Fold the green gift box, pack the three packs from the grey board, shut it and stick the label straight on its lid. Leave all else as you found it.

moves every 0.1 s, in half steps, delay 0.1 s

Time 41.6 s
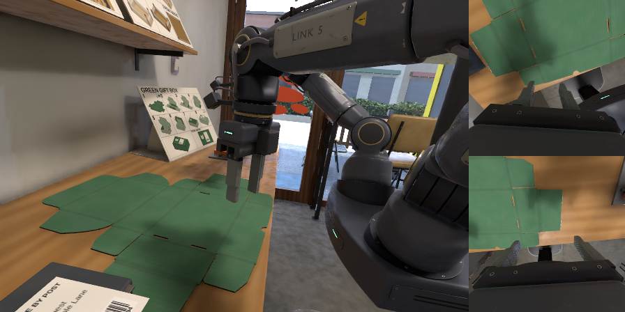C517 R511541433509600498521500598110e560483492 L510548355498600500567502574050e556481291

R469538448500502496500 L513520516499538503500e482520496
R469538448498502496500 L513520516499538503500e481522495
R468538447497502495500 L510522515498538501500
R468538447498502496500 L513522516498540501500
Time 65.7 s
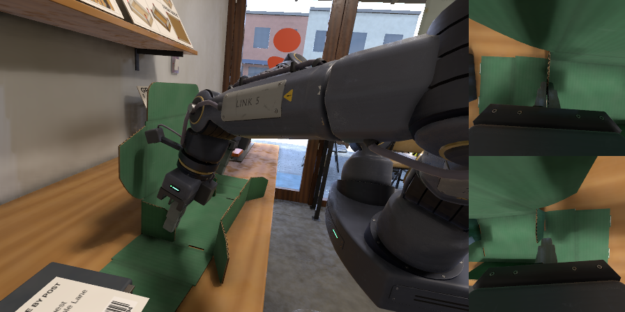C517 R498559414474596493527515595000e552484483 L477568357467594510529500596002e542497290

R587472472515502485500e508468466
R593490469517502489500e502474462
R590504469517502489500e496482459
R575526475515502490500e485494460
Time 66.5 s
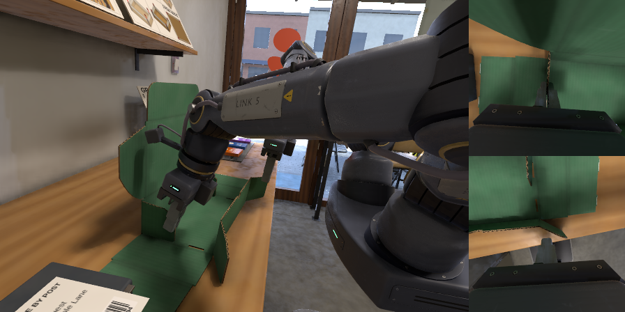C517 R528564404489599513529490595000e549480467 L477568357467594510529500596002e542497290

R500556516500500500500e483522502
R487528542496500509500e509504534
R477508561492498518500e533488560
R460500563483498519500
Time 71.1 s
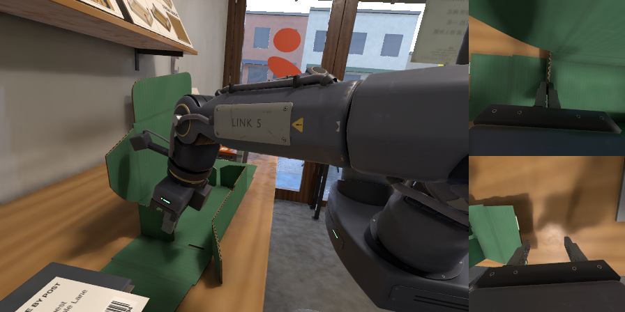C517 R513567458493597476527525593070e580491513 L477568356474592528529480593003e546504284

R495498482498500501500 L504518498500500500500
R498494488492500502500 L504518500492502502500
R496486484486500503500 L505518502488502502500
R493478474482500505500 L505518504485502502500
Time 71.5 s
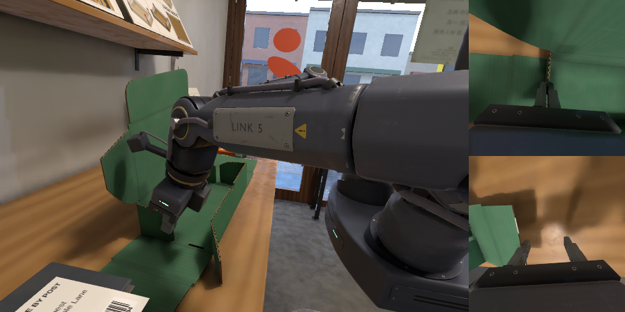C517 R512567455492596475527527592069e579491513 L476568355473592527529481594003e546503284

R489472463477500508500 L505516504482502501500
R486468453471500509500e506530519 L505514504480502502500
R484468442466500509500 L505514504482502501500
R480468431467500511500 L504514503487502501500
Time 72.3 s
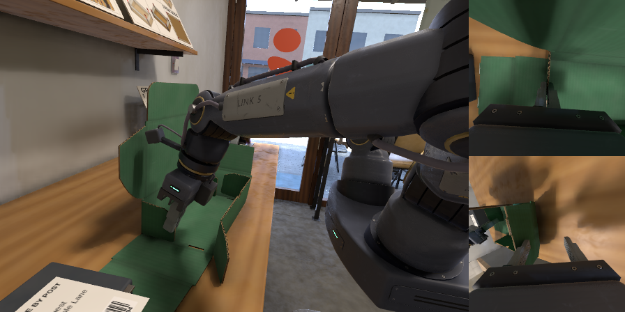C517 R504555430480579442521561576070e572499514 L477568357467594510529500596002e543495291

R474506416502500512500e445482455
R475510418505500513500e444480449
R479518429511500512500e450472443
R484522442517502511500e457466439 L503514501
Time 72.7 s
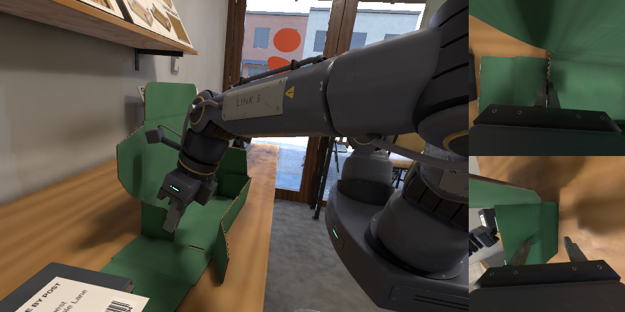C517 R499556413474579444516561578069e562495504 L477568357467594510529500596002e543495291

R493524454524504507500e462454427
R503524464530506501500
R504526477537506496500
R501526490537508493500
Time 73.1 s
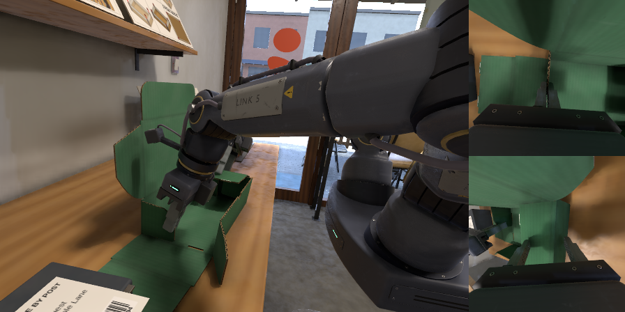C517 R497560405470585456515550585070e556488493 L477568357467594510530501596002e543495291

R499516498524506494500
hold
hold
R498514517515502503466
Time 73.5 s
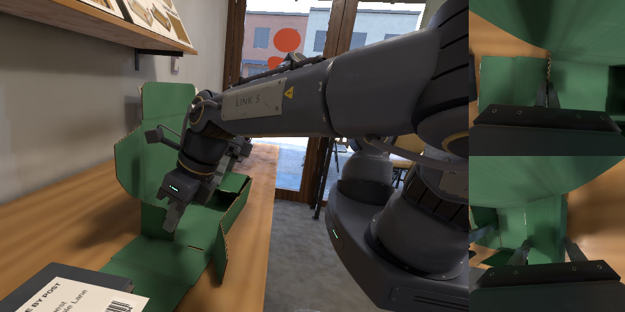C517 R497564403472592472520534592070e552484483 L477568357467594510530500595002e543495291

R493524529530506504500
R491522525531508506500
R491516516524508507500
R491514512520506507500
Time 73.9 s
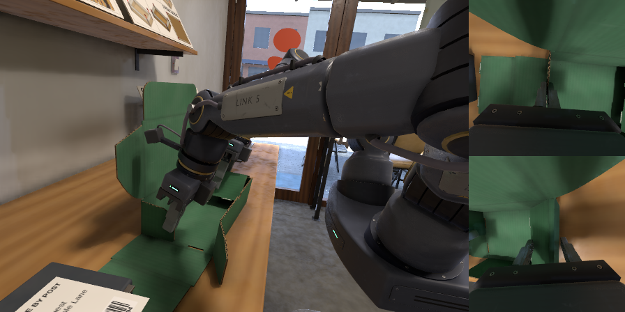C517 R496567406469594486522521595048e551482477 L477568357467594510530500595002e543495291

R490514510520506507497e483502466 L503512501
R488518511526508511500 L501504502497500495500e489512504
R486520512530508513500 L498494501497500490500
R491512509519506510500 L496492502
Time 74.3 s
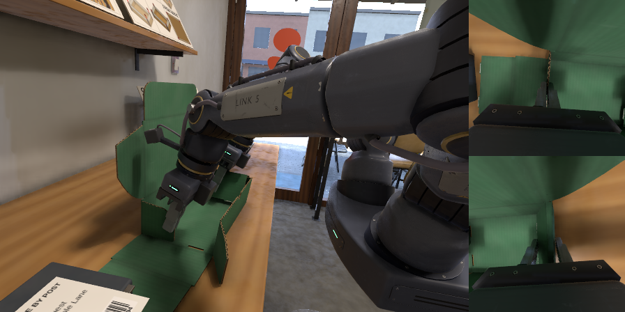C517 R494570408463593503526507596035e548481469 L477568357468594509530501596002e542496291

hold
hold
hold
R503500501
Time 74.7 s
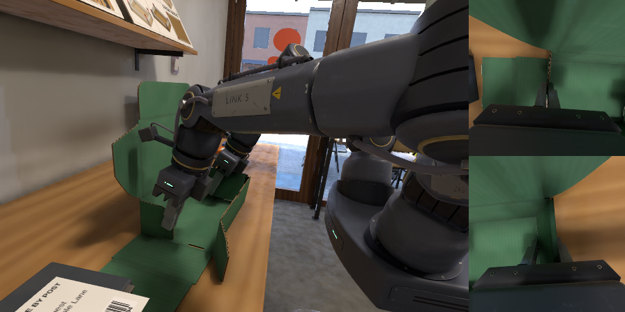C517 R492571409459591512529501596035e547481464 L476568357472596509530500595002e541497292

R501500502502500499465
R498500505503500505500
R496500509503500510500
R498500513502500508500 L503498501
R502498512
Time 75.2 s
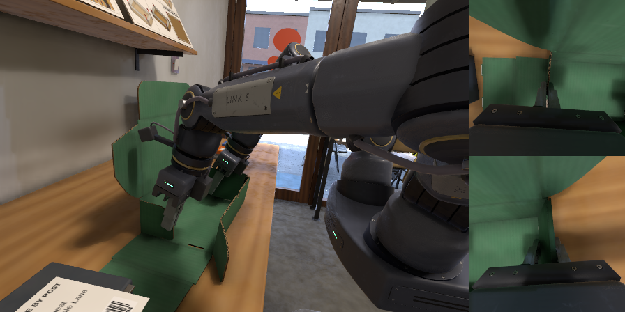C517 R492572411456589513528500596018e548480464 L476568356472596508529500596002e541496292

R502500508
hold
hold
hold
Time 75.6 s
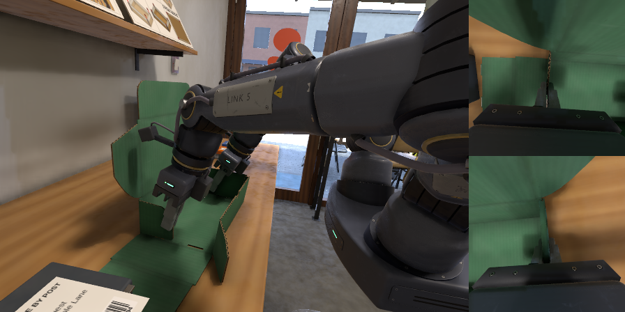C517 R492572412456589513528500596009e548480465 L476568356472595508529500596002e541496292

R499502503501502502506
R499508503
R499516503
R497524504
R497532504501502502506
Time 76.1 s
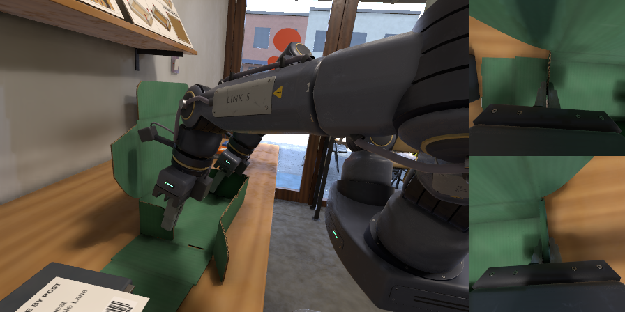C517 R492572412455588513528500596009e548480465 L476568356472596508529500596002e541496292

R496538502
R495540503
R495540503 L502500504500502500500
R493538504
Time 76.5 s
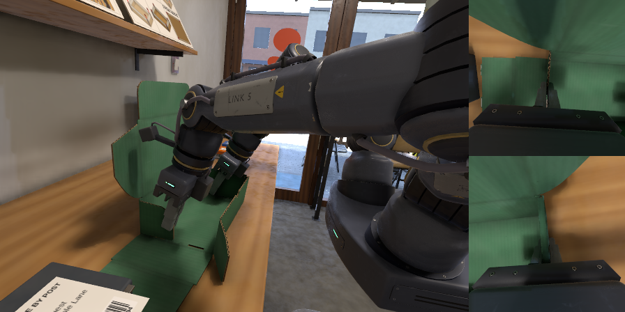C517 R492574412457589512528501596010e547481464 L476568356471595508529501596002e541496292

hold
hold
R494534506
R496522505
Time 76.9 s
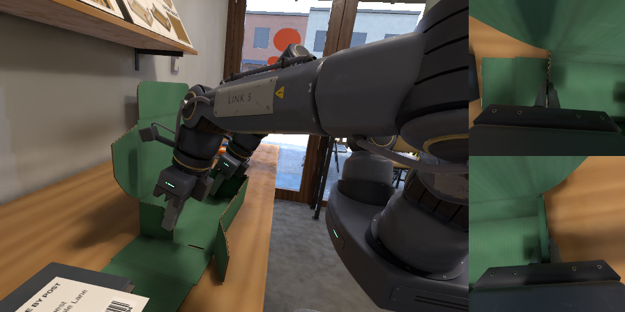C517 R492574412457590512528500596010e547481464 L476568356471595508529501596002e541497292

R497512504
R497508504
hold
hold
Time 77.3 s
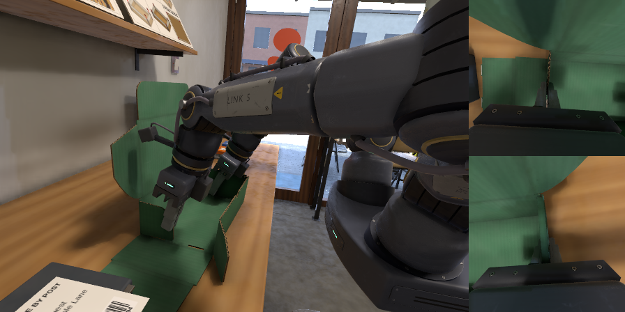C517 R492574412458590512528500596010e547481464 L476568356472596508529500596002e541497292

L502498504
hold
hold
hold
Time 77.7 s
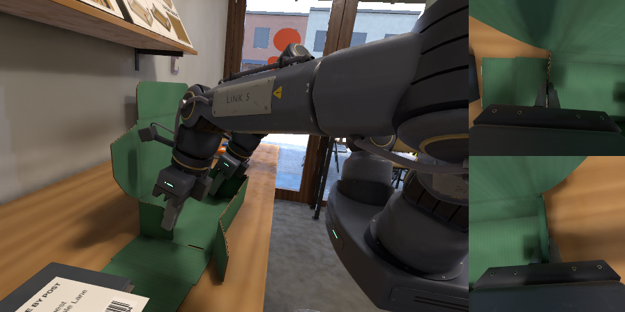C517 R492574412458590512528500596010e547481464 L476568356472596508529500596002e541496292

hold
hold
hold
hold
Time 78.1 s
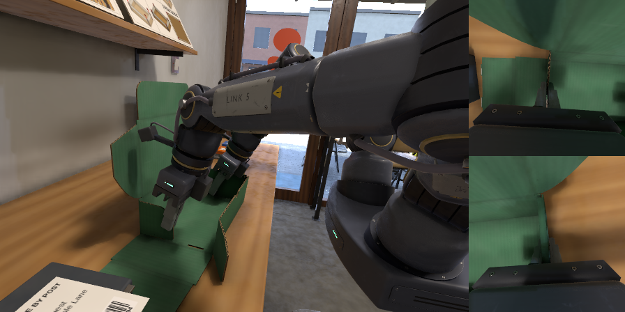C517 R492574412458590512528500596010e547481464 L476568356472596508529500596002e541496292

hold
hold
hold
hold
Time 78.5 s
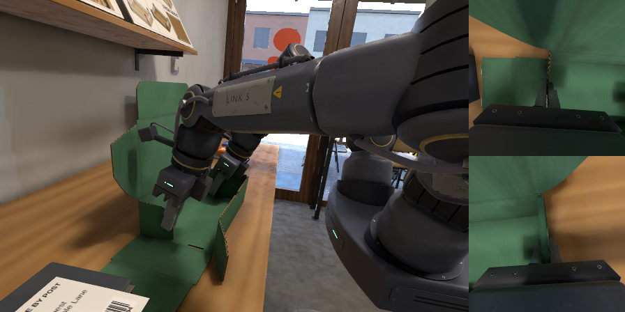C517 R492574412458590513529500596010e547481464 L476568356472596508529500596002e541496292

hold
hold
hold
hold
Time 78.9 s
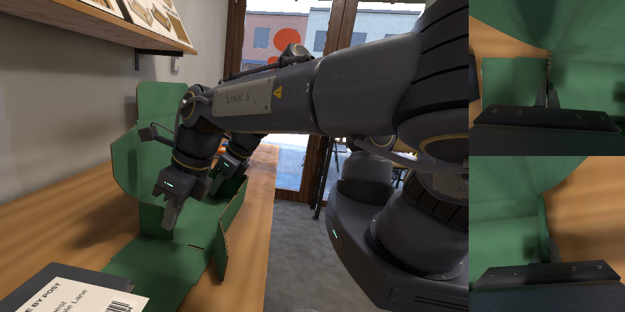C517 R492574412458590513529500596010e547481464 L476568356472596508529500596002e541496292

hold
R495520503
R493532504
R493536504
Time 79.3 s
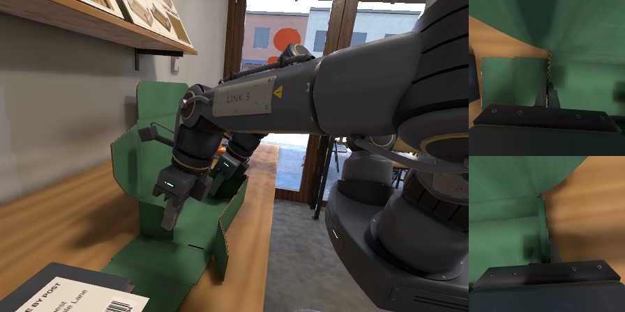C517 R492574412457589512528500596010e547481464 L476567356472596508529501596002e541496292

R493540504
hold
hold
R491538505
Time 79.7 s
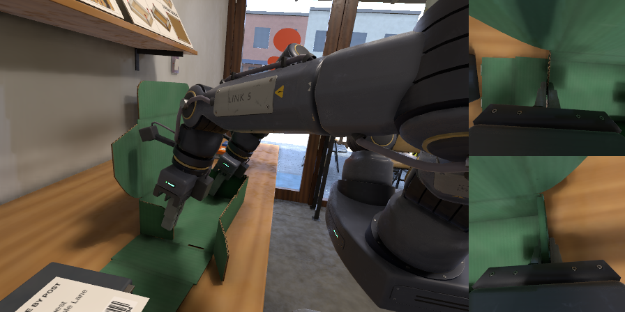C517 R492574412458590512528500596010e547481464 L476567356471595508529501596002e541496292

R491536505
R494522506
R496510505e495504496
R496506505e495504496
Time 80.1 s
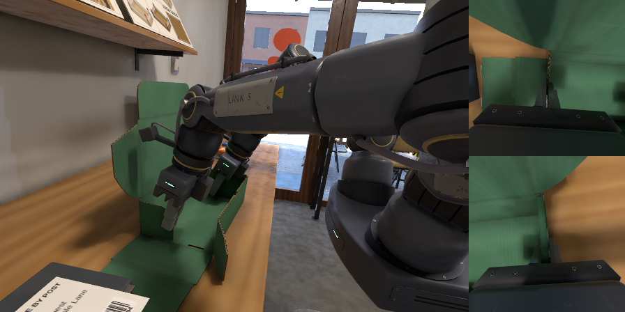C517 R492574412458590512528500596010e547481464 L476568356472595508529500596002e541497292

hold
hold
R498504508502500508490 L504498507
R500500516 L507498517
R508500544 L515498544
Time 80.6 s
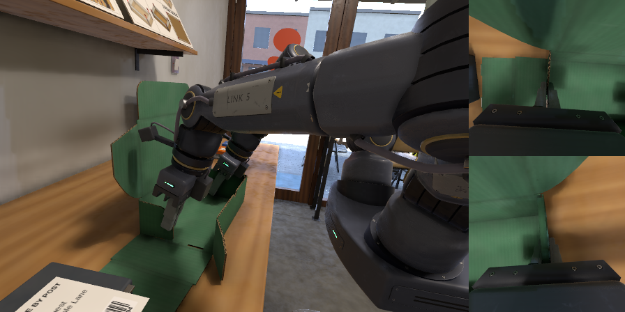C517 R492574412457589513528500596010e547481465 L476568357471595508529500596002e540496292

R517500573 L524498572
R524500594 L531498593e456500549
R527502602 L533500601e451504557
R526502600 L532500599e452504563
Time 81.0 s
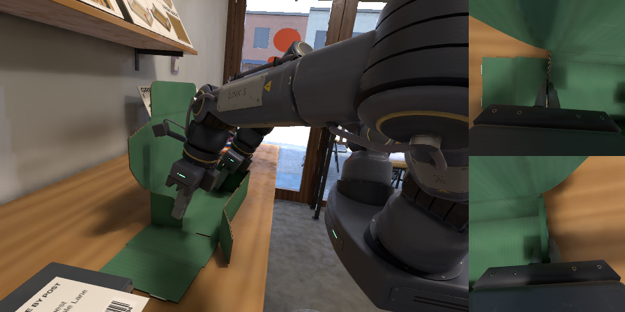C517 R495574424456589512528500596009e553477473 L479567369471595508529501596002e536495298

R524502594 L529500594e457504563
R518502570502502504500 L523500570e468504550
R512502546 L516500546e478504535
R505502522 L510500522e489504517
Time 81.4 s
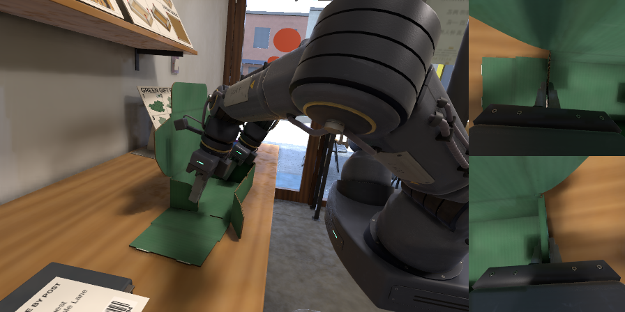C517 R500574442456589512528500596009e564473483 L484567386471595508529501596002e528495310

hold
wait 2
L504500503500502500528
hold
hold
